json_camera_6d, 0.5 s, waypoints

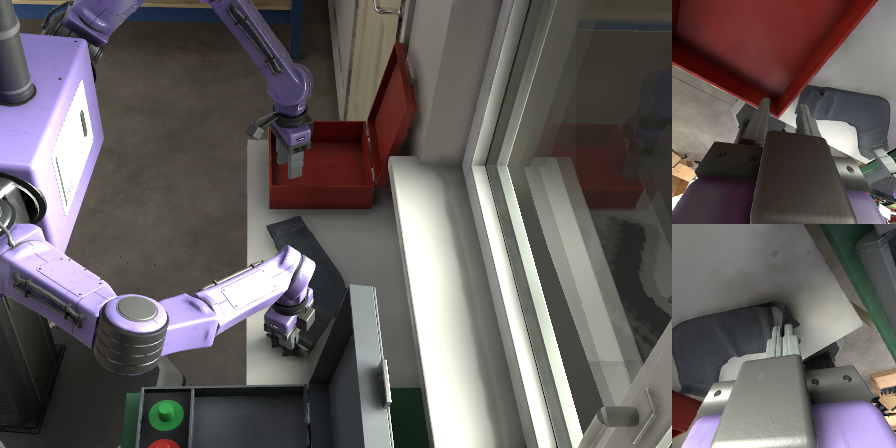R -89 216 1619, -4 64 77, -48 66 -57, 4. L -98 -124 1813, -5 70 71, 47 64 -60, 40. Base. Camera 1384, 7 -67 -74
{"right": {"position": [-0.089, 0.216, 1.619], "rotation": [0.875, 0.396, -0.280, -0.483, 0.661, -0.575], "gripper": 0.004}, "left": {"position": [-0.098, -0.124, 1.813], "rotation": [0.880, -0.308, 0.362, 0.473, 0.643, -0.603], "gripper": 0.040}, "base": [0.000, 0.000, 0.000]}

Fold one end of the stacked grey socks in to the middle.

{"right": {"position": [-0.083, 0.202, 1.616], "rotation": [0.874, 0.400, -0.277, -0.484, 0.665, -0.569], "gripper": 0.000}, "left": {"position": [-0.098, -0.124, 1.813], "rotation": [0.880, -0.308, 0.362, 0.473, 0.644, -0.601], "gripper": 0.040}, "base": [0.000, 0.000, 0.000]}
